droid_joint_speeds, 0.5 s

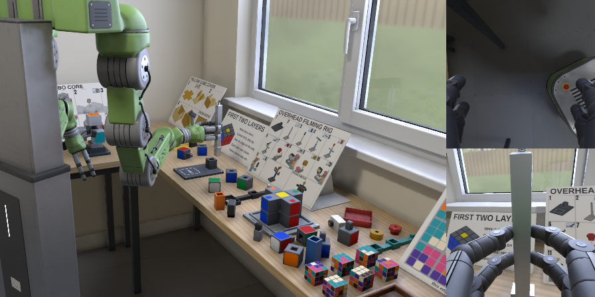R joints -28 3 13 82 85 49 -23, 674 -65 197, 97 -23 1, -23 -97 0, 13, tips 19 -12 146, 18 17 146, -18 17 146, -18 -13 145. L joints 38 -33 21 125 148 128 160, 314 307 43, 29 -8 -95, -49 -87 -8, 126, tips 18 74 147, 18 -74 147, -18 -74 147, -18 74 147. Torso joints 665. Base. Camera -731 -1092 680, 78 55 -31, 58 -81 3

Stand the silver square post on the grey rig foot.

[0.00, 0.00, 0.00, 0.00, 0.00, 0.00, 0.00, 1.00, 0.000, 0.000, 0.000, 0.000, 0.000, 0.000, 0.000, 0.000, 0.000, 0.000, 0.000, 0.000, 0.00, 0.00, 0.00, 0.00, 0.00, 0.00, 0.00, 0.00, 0.000, 0.000, 0.000, 0.000, 0.000, 0.000, 0.000, 0.000, 0.000, 0.000, 0.000, 0.000, 0.000, 0.026, 0.120, 0.001]
